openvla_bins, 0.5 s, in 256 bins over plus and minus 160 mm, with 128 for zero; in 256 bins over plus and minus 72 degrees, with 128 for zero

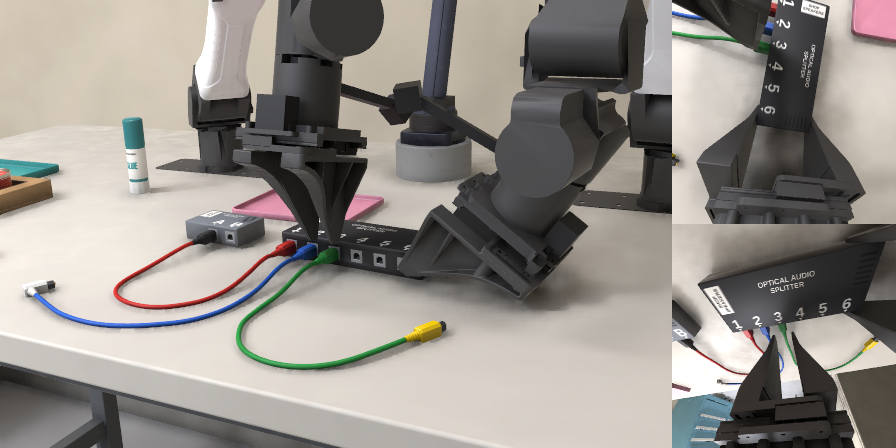R -10 5 724, -8 99 11, 84 13 -52, 20. L 80 25 726, -44 71 55, 54 -27 80, 60. Camera 256, -4 -96 -29

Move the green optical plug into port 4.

128 134 131 128 129 129 69 128 128 128 128 128 128 168
